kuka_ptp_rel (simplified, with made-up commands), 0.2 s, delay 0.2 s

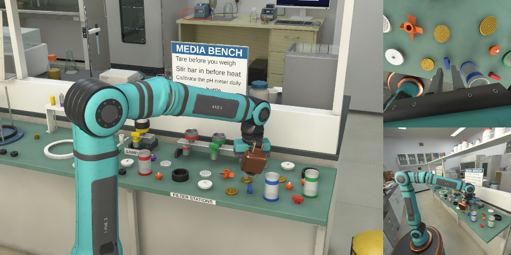R joints 31 -1 111 0 70 125, 548 -294 68, 0 0 -100, 41 -91 0, 21. Camera -781 -561 796, 87 31 -38, 33 -94 -1

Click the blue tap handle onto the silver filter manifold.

PTP_REL {A1 0.10, A2 0.35, A3 0.67, A4 0.03, A5 -0.88, A6 0.23}
